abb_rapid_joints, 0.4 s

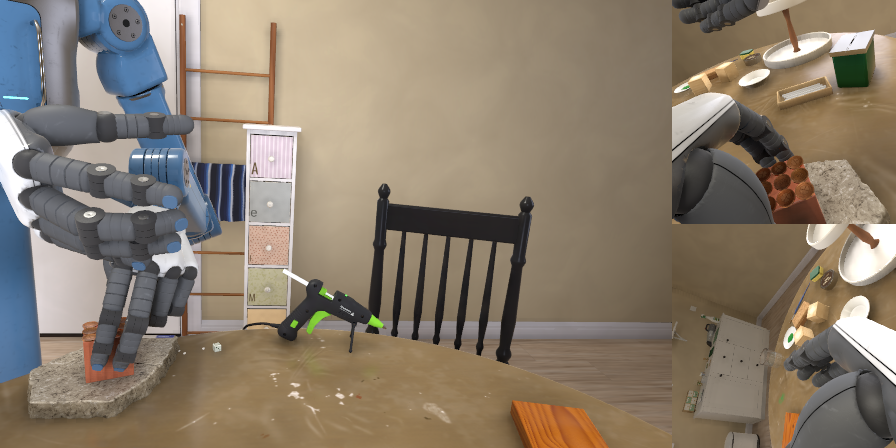R joints 20 26 -49 136 -19 -69 156, 641 24 313, 63 78 2, 72 -57 -39, 136, tips 21 -15 175, 30 148 177, 6 149 178, -18 150 173, -40 147 146. L joints -3 26 -30 135 20 -68 27, 491 25 58, 3 -34 -94, -92 37 -17, 69, tips 22 -21 176, 34 -111 178, 9 -111 178, -14 -58 88, -30 -55 80. Torso joints 373. Camera 1051 -236 361, -59 77 -22, 78 62 6
T_ROB_R: MoveAbsJ [19.9,25.9,-49.0,136.3,-18.9,-68.7,155.7], vmax, fine, tool0;
T_ROB_R: g_MoveTo 136.3;
T_ROB_R: Set_thumb [21.2,-15.5,175.3];
T_ROB_R: Set_index [29.9,148.4,177.0];
T_ROB_R: Set_middle [5.6,149.1,178.0];
T_ROB_R: Set_ring [-17.8,149.7,172.7];
T_ROB_R: Set_little [-39.9,147.0,145.9];
T_ROB_L: MoveAbsJ [-2.6,25.9,-29.7,135.5,20.1,-67.9,27.3], vmax, fine, tool0;
T_ROB_L: g_MoveTo 68.8;
T_ROB_L: Set_thumb [21.6,-21.2,176.4];
T_ROB_L: Set_index [34.0,-111.2,178.2];
T_ROB_L: Set_middle [9.2,-111.3,177.9];
T_ROB_L: Set_ring [-14.2,-57.7,87.6];
T_ROB_L: Set_little [-30.4,-55.4,80.4];
Set_torso [373.2];

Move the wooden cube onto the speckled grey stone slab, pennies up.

T_ROB_L: MoveAbsJ [-1.6,25.8,-29.5,136.5,20.6,-69.8,27.8], vmax, fine, tool0;
T_ROB_L: g_MoveTo 85.6;
T_ROB_L: Set_thumb [21.6,-11.9,176.4];
T_ROB_L: Set_index [34.0,-121.0,178.2];
T_ROB_L: Set_middle [9.2,-121.2,177.9];
T_ROB_L: Set_ring [-14.2,-57.5,92.8];
T_ROB_L: Set_little [-30.5,-55.7,84.0];
